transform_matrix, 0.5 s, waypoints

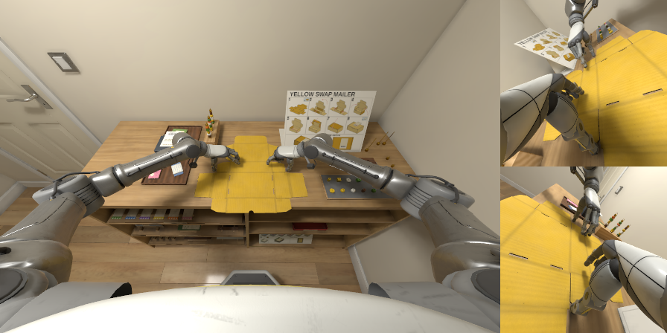R 629 -134 26, 6 15 -99, 34 93 16, 58, tips 10 0 134, 16 101 136, 7 47 80, -11 43 71. L 632 118 27, 6 -16 -99, -33 93 -17, 104, tips 9 9 133, 25 -112 135, 6 -113 135, -11 -113 131. Base. Head 0 52. Camera 131 0 667, 61 0 -79, 0 -100 0
right matrix: -0.938 0.341 0.062 0.629 0.346 0.926 0.152 -0.134 -0.005 0.164 -0.986 0.026; gripper: 0.058; thumb: 0.010 0.000 0.134; index: 0.016 0.101 0.136; middle: 0.007 0.047 0.080; ring: -0.011 0.043 0.071
left matrix: -0.943 -0.327 0.059 0.632 -0.332 0.929 -0.160 0.118 -0.002 -0.171 -0.985 0.027; gripper: 0.104; thumb: 0.009 0.009 0.133; index: 0.025 -0.112 0.135; middle: 0.006 -0.113 0.135; ring: -0.011 -0.113 0.131
base: 0.000 0.000 0.000
head: 0.000 0.907

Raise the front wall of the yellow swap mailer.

right matrix: -0.831 0.529 0.170 0.573 0.555 0.810 0.190 -0.133 -0.037 0.252 -0.967 0.068; gripper: 0.037; thumb: 0.013 0.014 0.127; index: 0.016 0.086 0.127
left matrix: -0.983 -0.100 0.154 0.586 -0.114 0.990 -0.081 0.075 -0.145 -0.098 -0.985 0.046; thumb: 0.009 0.010 0.133
